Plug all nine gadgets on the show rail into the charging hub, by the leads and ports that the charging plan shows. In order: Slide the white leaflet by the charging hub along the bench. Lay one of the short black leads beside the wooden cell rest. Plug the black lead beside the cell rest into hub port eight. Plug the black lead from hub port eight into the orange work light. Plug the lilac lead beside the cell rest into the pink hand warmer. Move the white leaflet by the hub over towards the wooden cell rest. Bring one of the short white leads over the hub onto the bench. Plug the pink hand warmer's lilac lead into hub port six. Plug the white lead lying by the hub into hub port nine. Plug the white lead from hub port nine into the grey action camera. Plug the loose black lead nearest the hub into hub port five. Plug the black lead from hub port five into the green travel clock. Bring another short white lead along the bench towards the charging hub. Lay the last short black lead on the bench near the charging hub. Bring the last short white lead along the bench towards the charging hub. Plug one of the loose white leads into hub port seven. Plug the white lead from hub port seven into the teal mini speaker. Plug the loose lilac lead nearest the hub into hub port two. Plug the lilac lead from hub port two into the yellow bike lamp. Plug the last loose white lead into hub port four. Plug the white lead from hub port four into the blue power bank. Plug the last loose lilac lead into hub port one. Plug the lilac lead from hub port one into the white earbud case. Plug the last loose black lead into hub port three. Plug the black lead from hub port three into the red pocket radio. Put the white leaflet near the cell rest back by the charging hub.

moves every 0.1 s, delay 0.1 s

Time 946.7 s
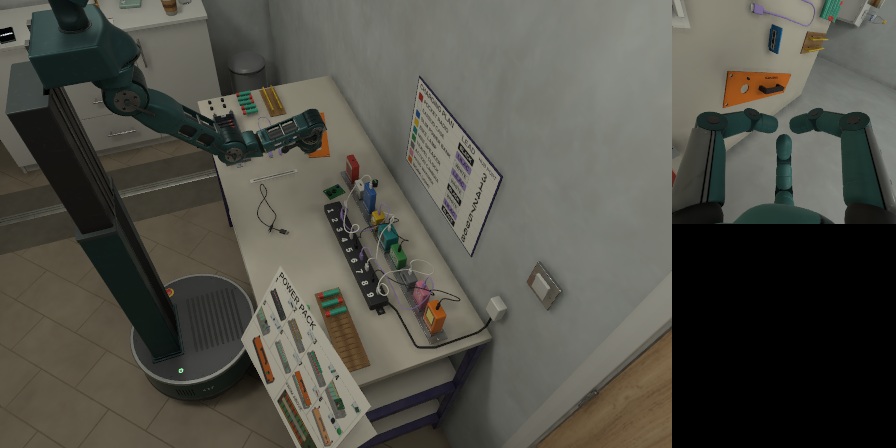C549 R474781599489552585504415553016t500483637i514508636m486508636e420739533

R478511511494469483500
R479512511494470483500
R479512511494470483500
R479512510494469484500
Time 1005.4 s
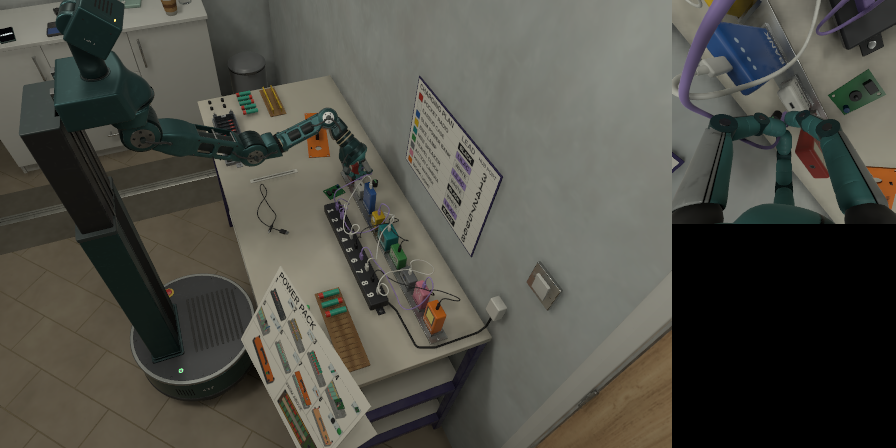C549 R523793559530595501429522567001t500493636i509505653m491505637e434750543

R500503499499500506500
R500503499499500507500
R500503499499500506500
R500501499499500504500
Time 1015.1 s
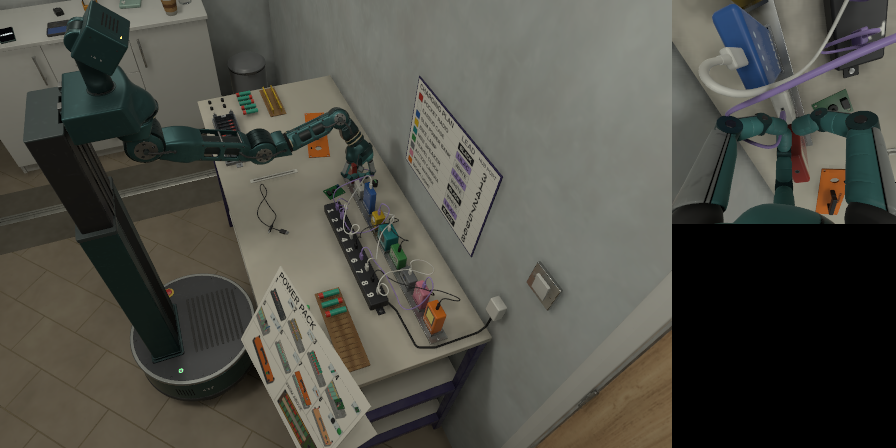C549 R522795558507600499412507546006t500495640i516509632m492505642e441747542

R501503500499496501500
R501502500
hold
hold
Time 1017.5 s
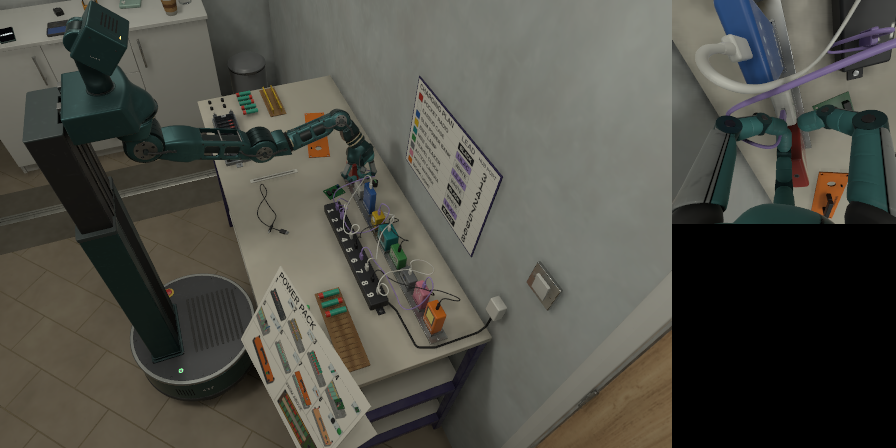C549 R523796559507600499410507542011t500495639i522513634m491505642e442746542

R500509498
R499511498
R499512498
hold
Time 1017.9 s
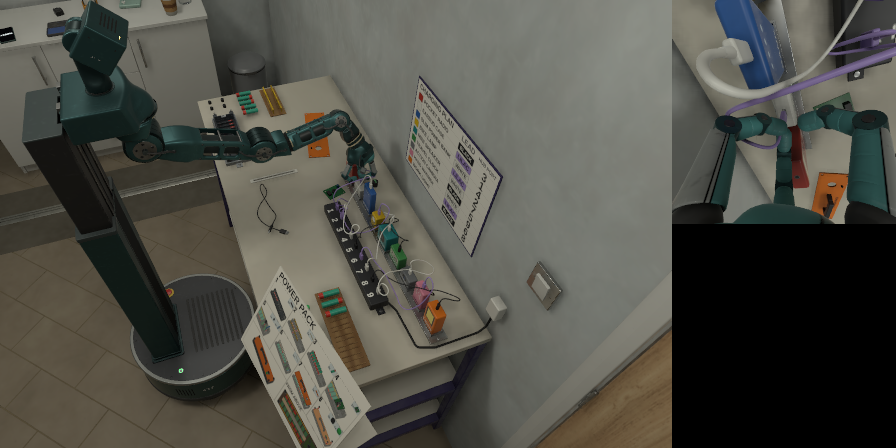C549 R523797558508600499410507542011t500495639i522513634m491505642e442746542

hold
hold
hold
hold
hold
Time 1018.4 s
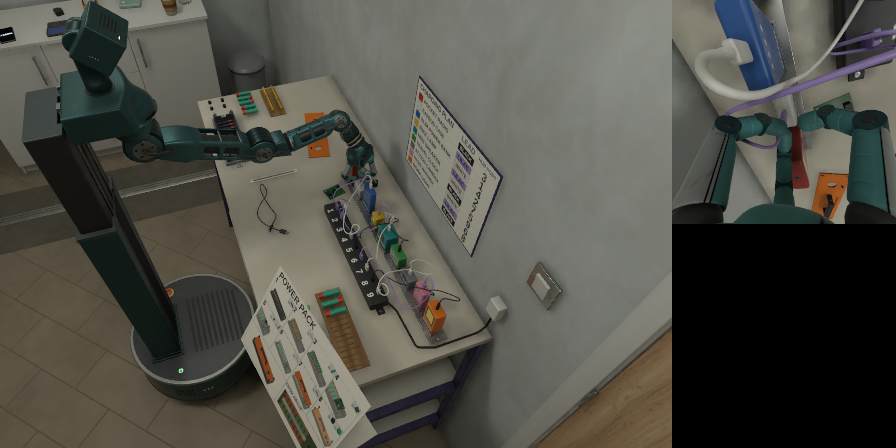C549 R523797558508600499410507542011t500495638i522513634m491505641e442746542

R499508499
R500504499
R500501499
R500499499
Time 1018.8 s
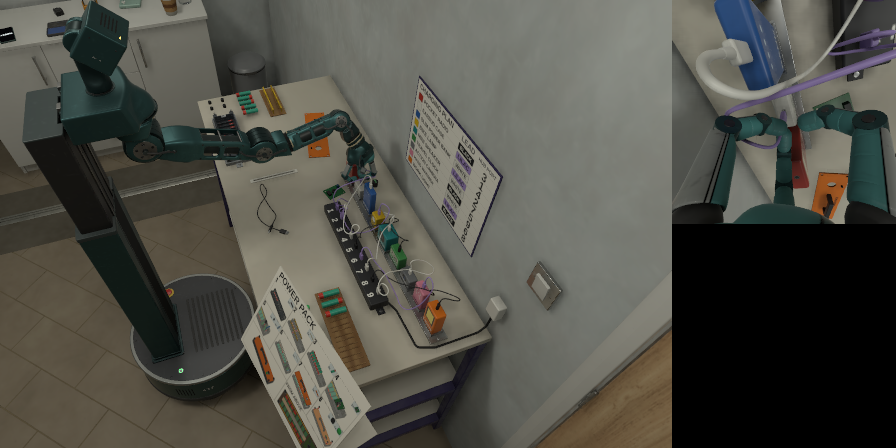C549 R523797558507600499410507542011t500495639i522513634m491505642e442746542

R499498499
hold
hold
R499500500
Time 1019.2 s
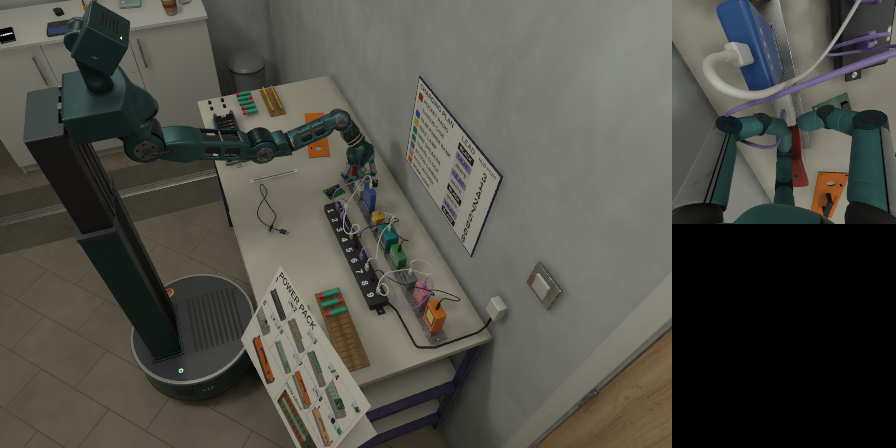C549 R523796558506600499410506542011t500495639i522513634m491505642e442746542

hold
hold
hold
hold
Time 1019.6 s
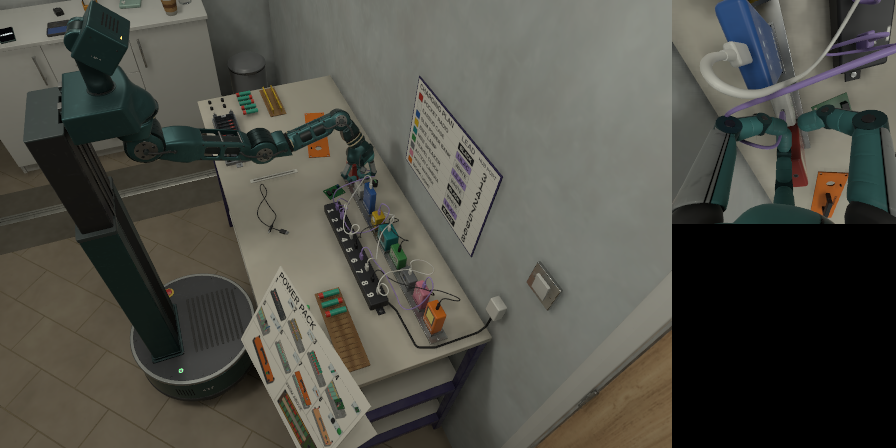C549 R522796558506600499410506542011t500495639i522513634m491505642e442746542

hold
R500500500500502500500
R499500500500504500500
R499501500
R499502500500502500500
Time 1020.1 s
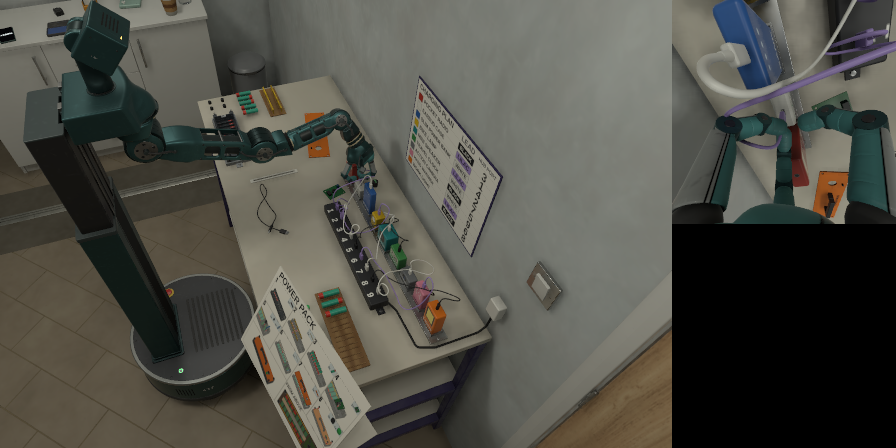C549 R522796558507600499411506545011t500495639i522513634m491505642e442746542

hold
R500502500
R500503500
R500503500
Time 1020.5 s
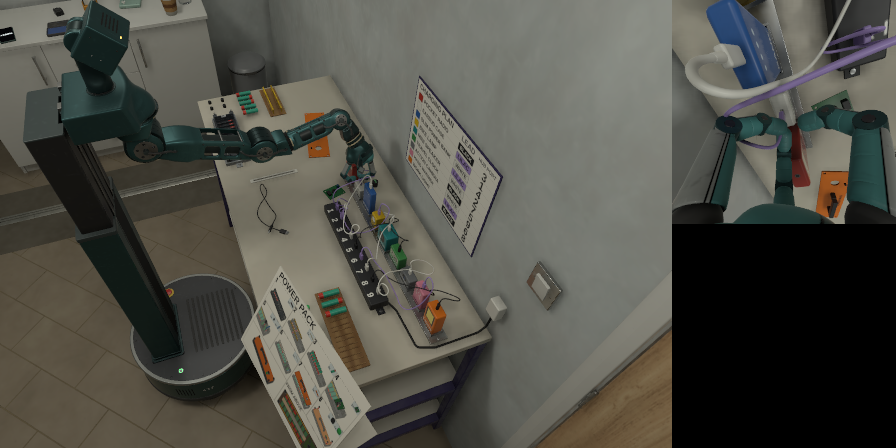C549 R522796558507600499412507546011t500495639i522513634m491505642e442746542

hold
R500503499
hold
hold
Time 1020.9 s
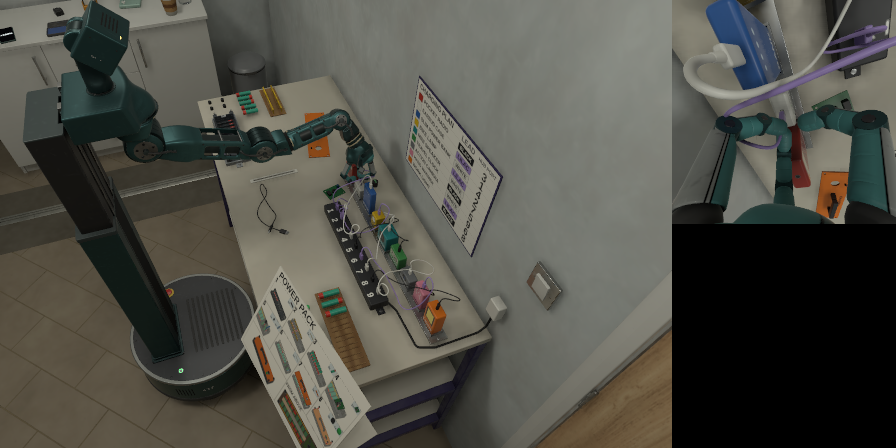C549 R522796558507600499412507546011t500495639i522513634m491505642e442746542

hold
R501504500500497501500
R502505501500495501500
R501507500
R500509499500498500500
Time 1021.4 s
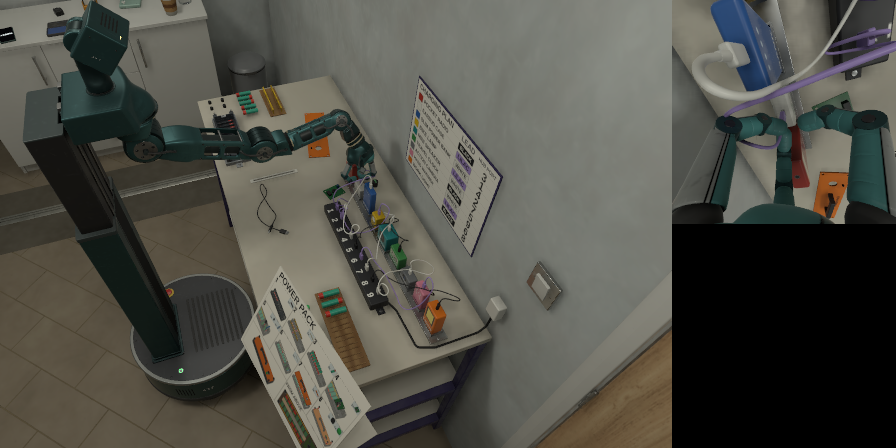C549 R523796558507600499410506543011t500495639i522513634m491505642e442745542

R502510499500497500500
R503510499500496501500
R503510498499502501500
R501510498499507501500
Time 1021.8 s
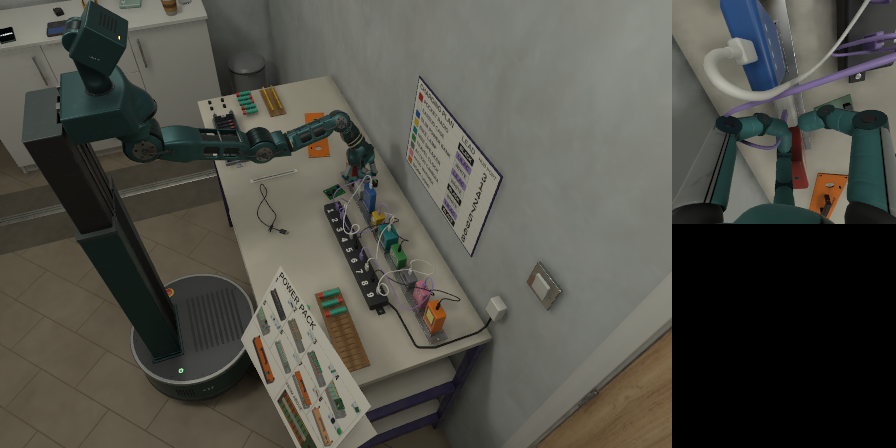C549 R523797558508600500408507539010t500495638i522513634m491505641e442746541

R498510500500503501500
R496511500500496501500
R496511499
R497512499499500502500
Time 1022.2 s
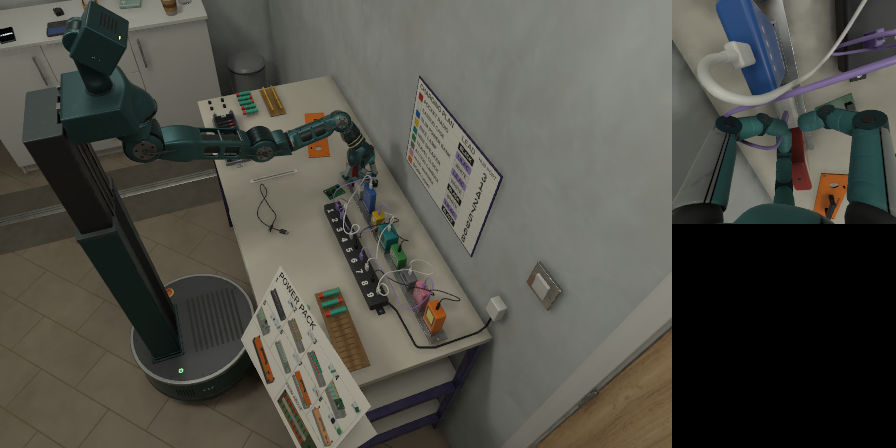C549 R523797558508600500409507542010t500495638i522513634m491505641e442746542

R499512499499502502500
hold
R499511499
hold
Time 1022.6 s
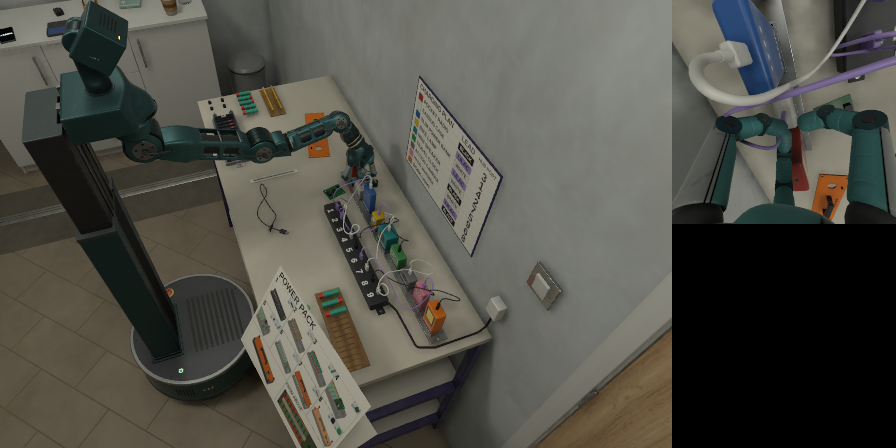C549 R523797558508600499410507542010t500495638i522513634m491505641e442746542

hold
R498512500
R498512501
R497513501500502501500
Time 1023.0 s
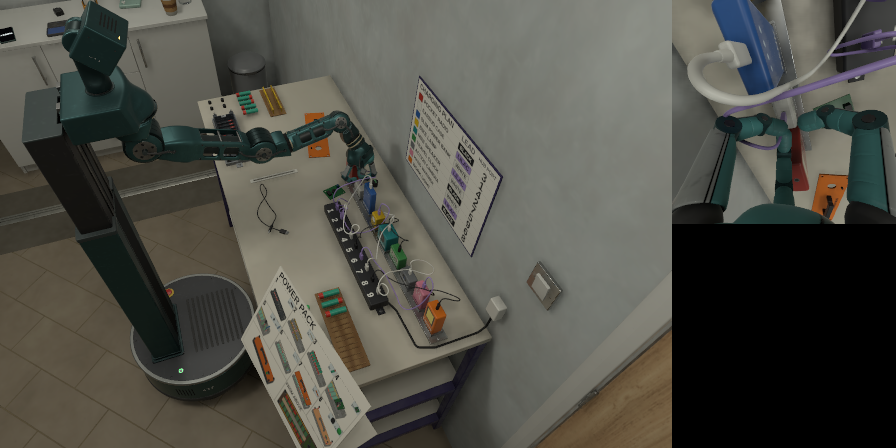C549 R523797558508600499410507542010t500495638i522513634m491505641e442746542

R498511500
R498512499500500501500
R500513499499497502500
hold
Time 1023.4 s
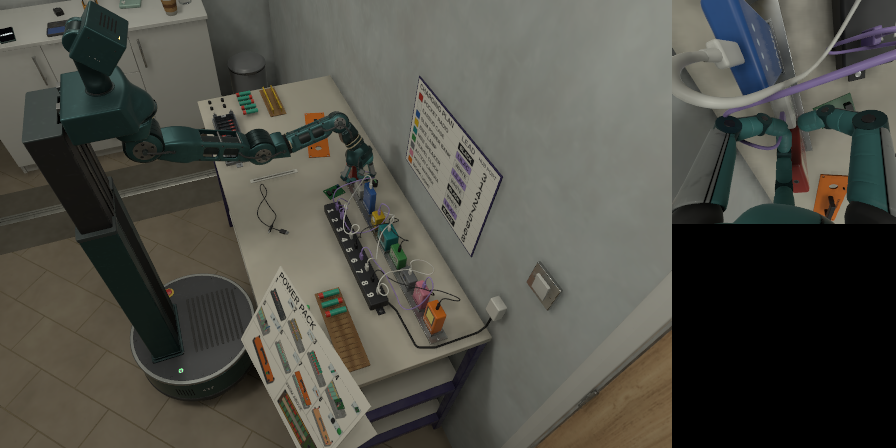C549 R522798558508600500410508543010t500495638i522513634m491505641e441748542

R499514500499500502500
R499514500
hold
hold
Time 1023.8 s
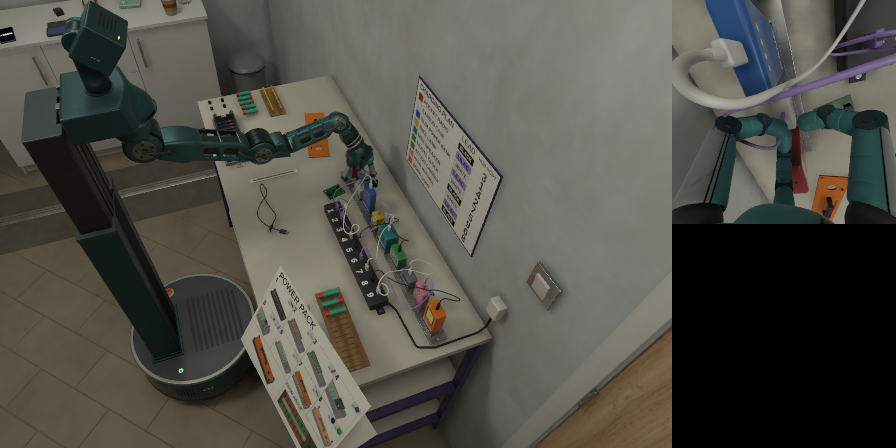C549 R522798558508600499410508542010t500495638i522513634m491505641e442747542

hold
hold
R499509500
R499504500
R500501500
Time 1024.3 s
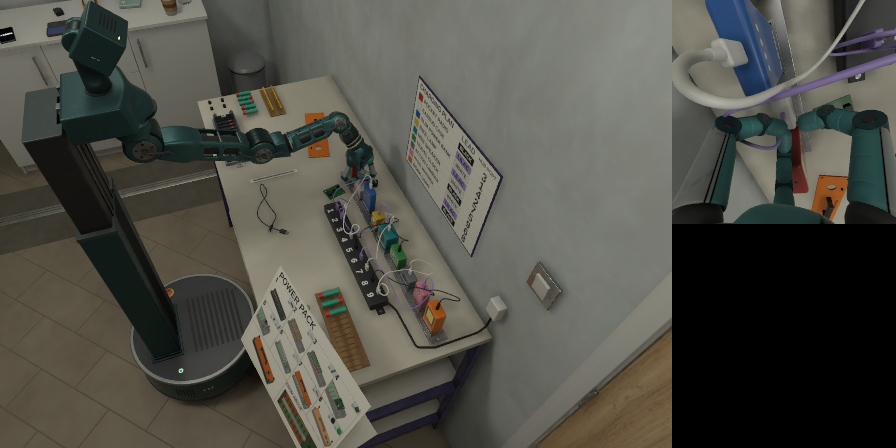C549 R522798558507600499410507542010t500495638i522513634m491505641e442747542

R501500500
R500498500
R500497500
hold
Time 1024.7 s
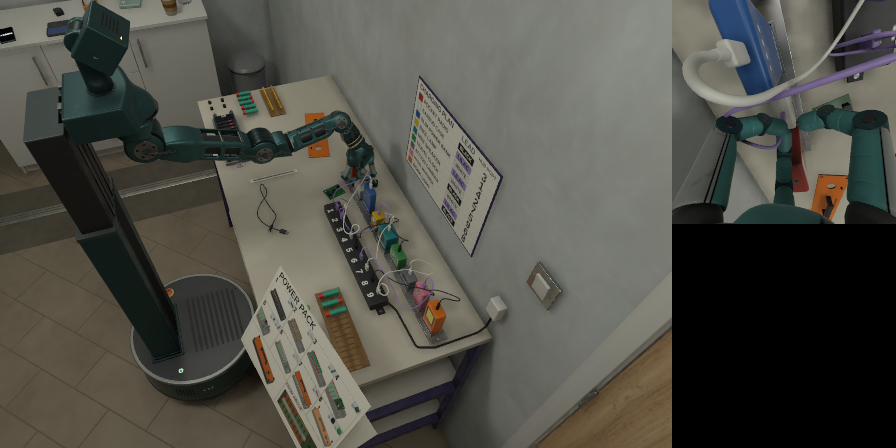C549 R522798558506600499410506542010t500495639i522513634m491505642e442746542

Rt500508494
Ri499500500m514492490
Rt500509493i499499500m515492489
Ri498499500m515491488
Rt500510492i498499499m516491487
Ri497499499m517490487
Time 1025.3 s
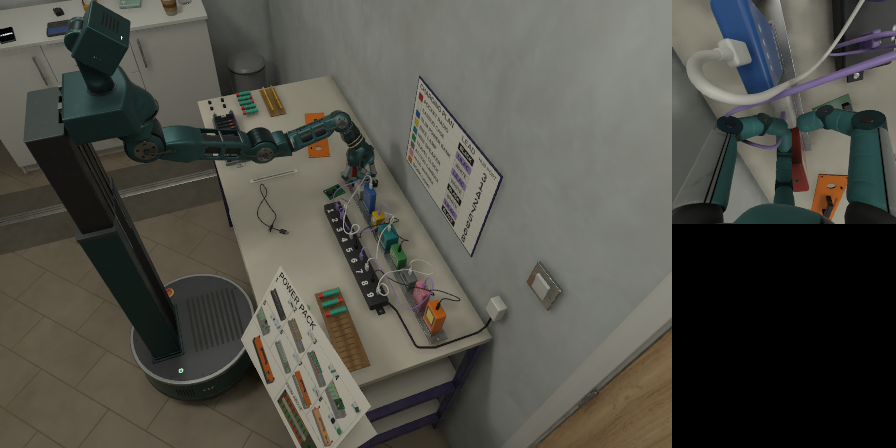C549 R523798558506600499409506542009t500495640i521512634m491505642e442746542

Rt500511491m517490485
Ri497498499m518490485
R499500500t500512490i497498498m519489484
R499501500m519489483
Rt500513489m520489482
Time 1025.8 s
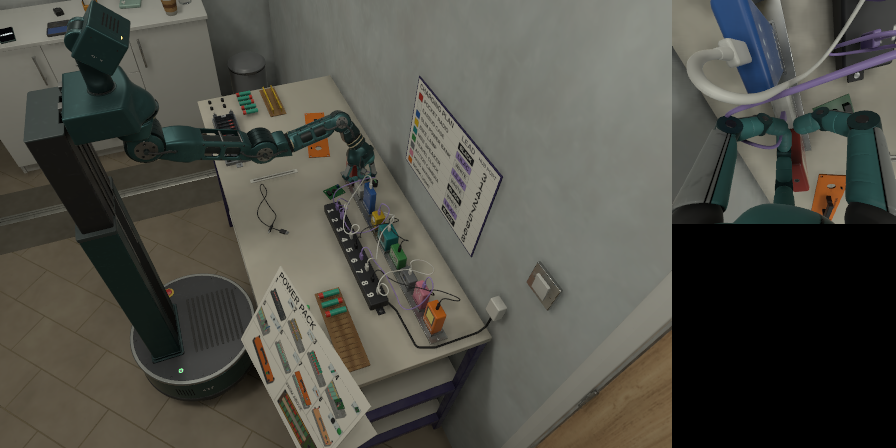C549 R523798558506600499409506542006t500495640i517510632m492505642e442746542

Ri498499499m520488482
Rt500512490i499500500m519489483
hold
Rt500491507i493496502m503498498
Rt500480509m493504499
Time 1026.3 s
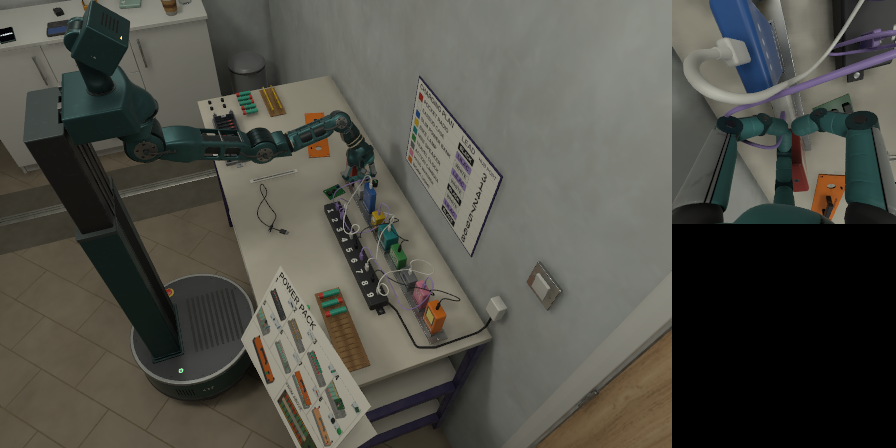C549 R523798558506600499409506542005t500496640i516509631m492505642e442746542

Rt500482508i493496502m489506503
Rt500483506i497498504m487507505
Rt500488501i500500504m495503505
Rt500496500i502501505m498501504
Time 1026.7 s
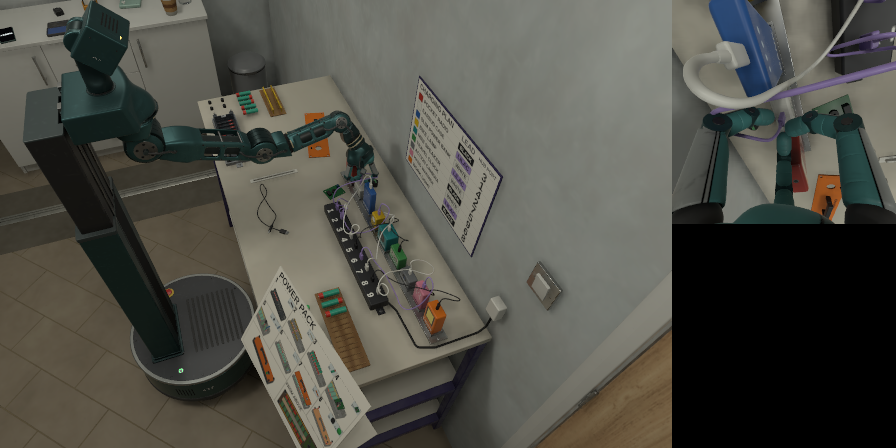C549 R523798558506600499410506542018t500477647i509505636m484509645e442746542

Rt500501500i503502505m500500503
R500501502500500500500i503502505m500500503
Ri503502505m498501504
Ri503502505m495503504
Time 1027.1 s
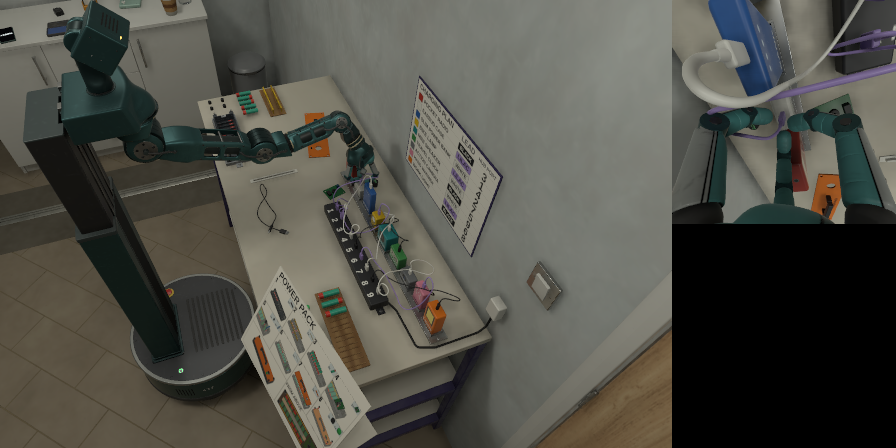C549 R523798558506600499410506542021t500476647i512507642m484509648e442746542

Rt500498502i504502505m491505505
Rt500496504i504502505m489506504
Rt500495504i504502504m488507502
Ri504503504m491505499
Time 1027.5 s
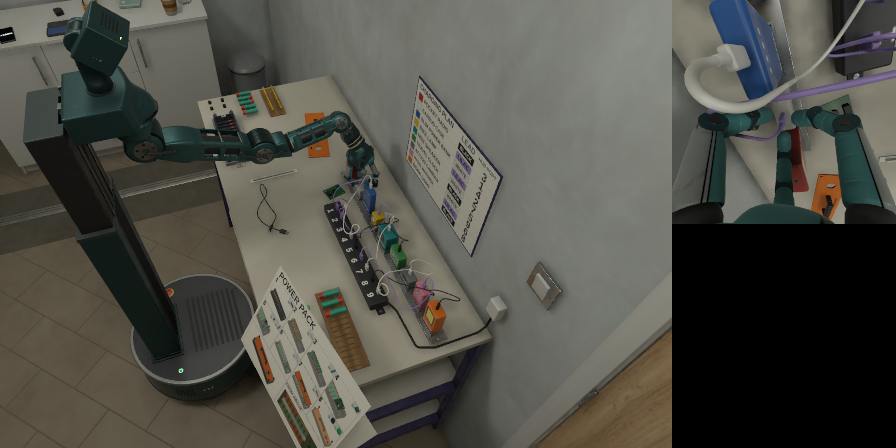C549 R523798558506600499410506542029t500474650i517510648m480512652e442746541

Ri504503504m493504498
Rm494504498
R499497504m495503498
R499490504m495503500e500492502
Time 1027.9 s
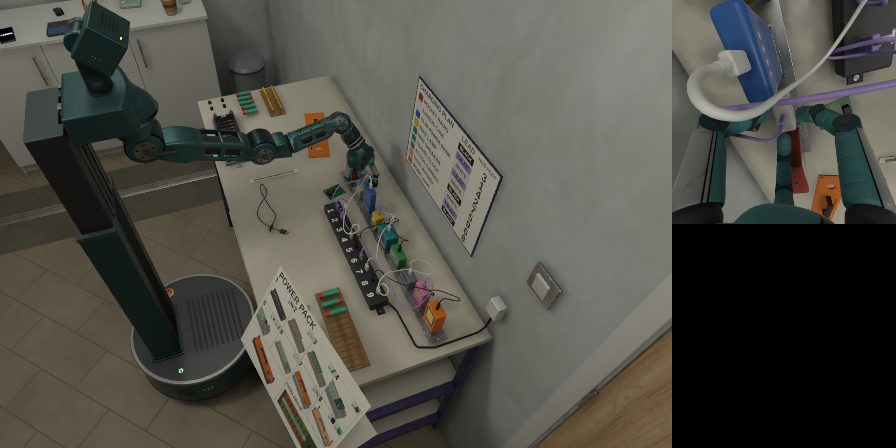C549 R523798557506600499410506542034t500472652i522513652m480512648e442746541

R499483503m496502503e500483502
R500475502m500500503e500476501
R500471500t500501501m504497503e500476501
R500473500t500503501m504498503e500477500
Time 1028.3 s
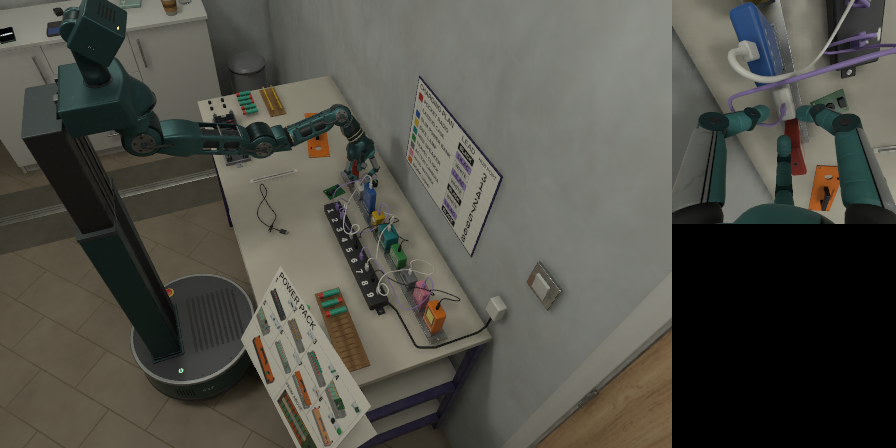C549 R522790558506600499409506542037t500472652i522513653m477513650e442741542

R500477500t500504501m503498502e500478500
R500480500t500503500e500478500
R500480500t500502500e500478500
R500478500e500478500
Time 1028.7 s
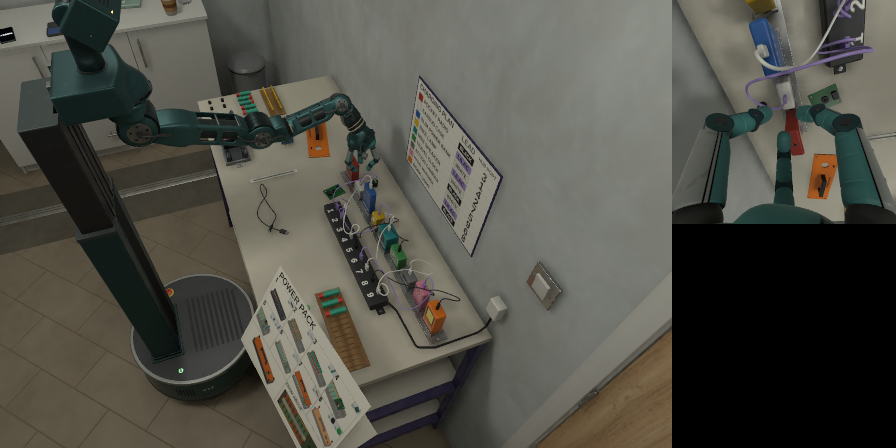C549 R522780558506600499409506542032t500475653i522513653m481511652e442731542

R500478499e500479500
R500480499e500480500
R500486499e499480500
R500493500
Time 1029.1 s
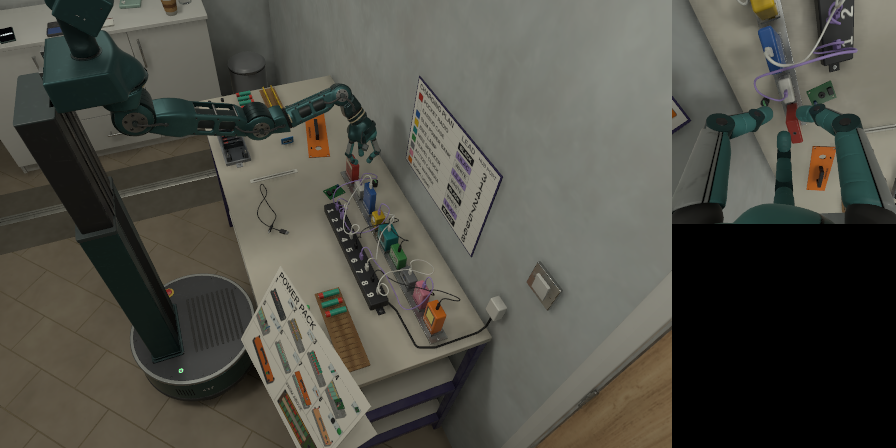C549 R523771558506600499410506542031t500476653i522513653m481511652e442722542

hold
hold
hold
hold
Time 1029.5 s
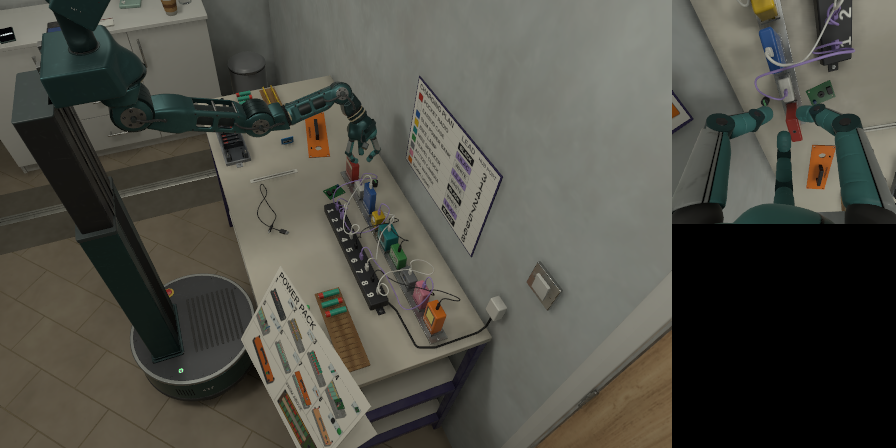C549 R523771558506600499410506542031t500476653i522513653m481511652e442719542

hold
Rt500488503i510506503m490506504
Rt500463506i532518505m466519506
Rt500452503i539523503m459523503
Rt500456497i538522497m464521498
